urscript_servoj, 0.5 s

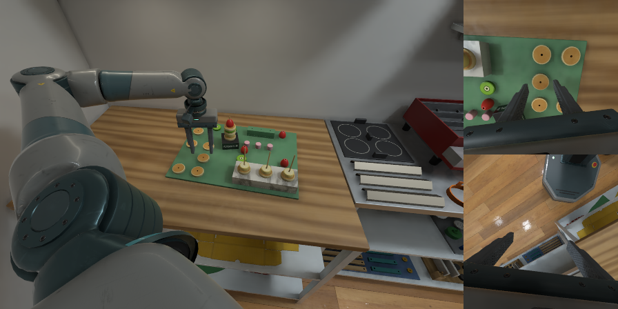R joints 84 47 -57 126 -76 115 -99, 463 -241 238, 0 0 -100, 0 100 0, 128. L joints 108 91 -115 118 -94 84 -107, 409 548 61, 0 0 -100, -72 69 0, 59. Torso joints 670. Base. Head 47 44. Camera 110 61 579, 49 53 -70, 73 -68 0
servoj([1.4599, 0.8224, -0.9982, 2.2049, -1.3283, 2.0082, -1.7267]) # right
rq_move(0) # right
servoj([1.8809, 1.5950, -2.0005, 2.0531, -1.6320, 1.4662, -1.8701]) # left
rq_move(138) # left
set_torso([0.670])
set_base([0.000, 0.000, 0.0000])
set_head([0.8201, 0.7679])

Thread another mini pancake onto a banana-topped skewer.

servoj([1.4602, 0.8226, -0.9980, 2.2058, -1.3280, 2.0081, -1.7263]) # right
servoj([1.8064, 1.5778, -2.0415, 2.0385, -1.6794, 1.3601, -1.8601]) # left
set_base([0.000, 0.000, -0.0002])
set_head([0.8188, 0.7679])
